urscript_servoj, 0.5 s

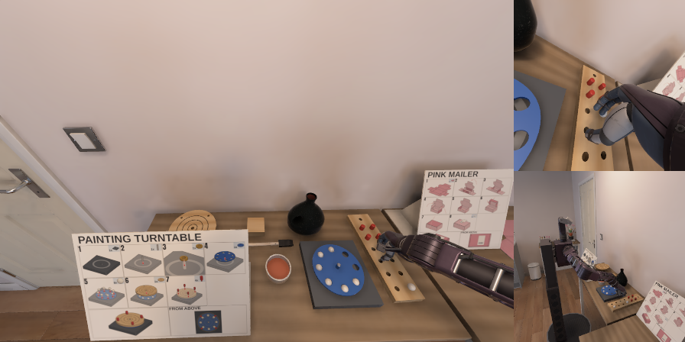R joints 23 85 -54 108 34 -45 76, 414 -427 75, 0 1 -100, 91 -42 0, 33, tips 12 16 104, 20 62 106, 5 62 105, -8 34 56, -18 33 50. Torso joints 730. Base. Camera 136 -6 643, 78 -2 -62, -3 -100 0
servoj([0.3960, 1.4871, -0.9417, 1.8916, 0.5850, -0.7791, 1.3237])
rq_move(149)
set_thumb([0.012, 0.016, 0.104])
set_index([0.020, 0.062, 0.106])
set_middle([0.005, 0.062, 0.105])
set_ring([-0.008, 0.034, 0.056])
set_little([-0.018, 0.033, 0.050])
set_torso([0.730])
set_base([0.000, 0.000, 0.0000])

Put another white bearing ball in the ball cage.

servoj([0.5595, 1.3145, -0.9735, 1.6363, 0.6143, -1.0288, 1.4766])
rq_move(148)
